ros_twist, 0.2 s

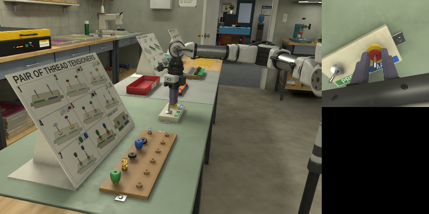R 641 -415 46, 1 0 -100, -53 -84 -1, 22. Camera 781 711 399, -7 -94 -32, -100 7 3

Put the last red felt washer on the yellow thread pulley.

twist: {linear: {x: 0.001, y: 0.001, z: -0.001}, angular: {x: 0.00, y: 0.00, z: 0.00}}
gripper: {position: 0.037}
